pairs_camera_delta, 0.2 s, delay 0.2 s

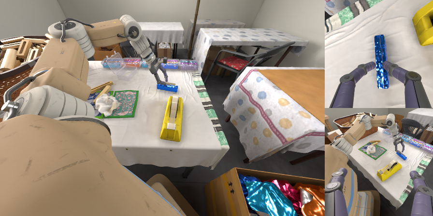R 160 -43 86, -61 -9 79, 74 -43 52, 126, tips 0 -74 146, 0 74 147. L 17 -157 641, 50 56 66, -31 83 -47, 13, tips 0 15 146, 0 -14 146. Camera 419, 0 -68 -73

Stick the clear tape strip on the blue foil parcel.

R: position x=+0 y=+0 z=+0 rotation rx=+0.1 ry=+0.0 rz=+0.0 | L: position x=+0 y=+11 z=-4 rotation rx=-5.7 ry=+0.4 rz=+0.3 grip=+41 thumb thumb_x=+0 thumb_y=+26 thumb_z=-1 index index_x=+0 index_y=-15 index_z=+0
